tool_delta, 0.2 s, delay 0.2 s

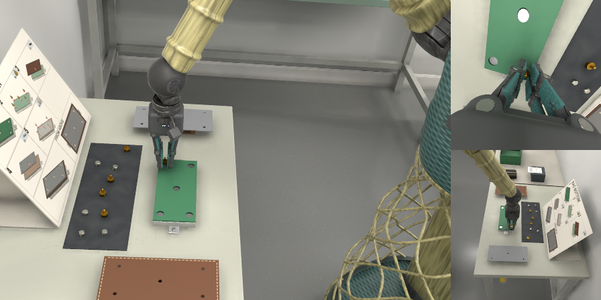R -75 870 1025, 0 100 0, -100 0 -6, 11. Base. Camera 918, 5 63 77, 100 -9 0

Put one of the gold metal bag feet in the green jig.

R500500504501500499490
